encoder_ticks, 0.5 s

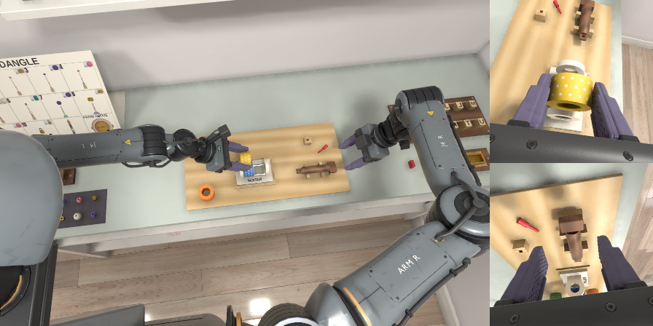R joints 97 70 -117 66 -74 36 -6, 447 -540 932, 0 43 -90, -100 -4 -1, 60. L joints 99 -1 -127 86 -2 10 -82, 467 -225 961, 0 -77 -64, -100 -1 1, 48. Torso joints 508. Base. Camera 139 -192 1752, 37 -4 -93, -12 -99 -1
3156,2841,715,2794,1202,2458,1978,60,3172,2041,600,3021,2020,2156,1114,48,508,0,0,2048

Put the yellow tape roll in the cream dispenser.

3134,2836,718,2788,1222,2453,2002,60,3171,2042,598,3022,2024,2157,1109,38,508,0,0,2048
